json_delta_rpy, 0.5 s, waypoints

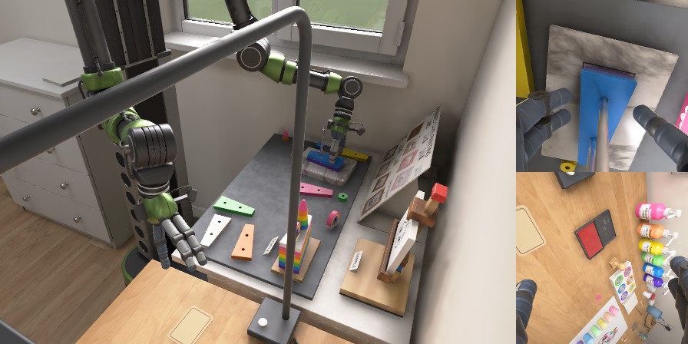R 565 -386 256, 62 -19 -76, 77 -1 64, 126, tips 0 -75 146, 12 74 147, -12 74 147. L 479 378 87, -3 2 -100, 30 -95 -3, 60, tips 0 40 145, 12 -38 146, -12 -38 146. Base. Camera 1005 -658 835, -53 61 -59, 76 65 0

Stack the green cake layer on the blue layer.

{"right": {"position": {"x": 0.2, "y": 0.2, "z": 0.0}, "index": {"index_x": 0.0, "index_y": -0.1, "index_z": 0.0}, "middle": {"middle_x": 0.0, "middle_y": -0.1, "middle_z": 0.0}}, "left": {"position": {"x": 113.6, "y": 17.7, "z": 124.3}, "rotation": {"roll": -9.2, "pitch": -6.7, "yaw": 14.9}, "grip": 0.51, "thumb": {"thumb_x": 0.0, "thumb_y": 1.5, "thumb_z": 0.8}, "index": {"index_x": 0.0, "index_y": -2.4, "index_z": -0.1}, "middle": {"middle_x": 0.0, "middle_y": -2.7, "middle_z": -0.1}}, "base": {"forward": 0.1, "left": 0.0, "turn_left": 0.0}}
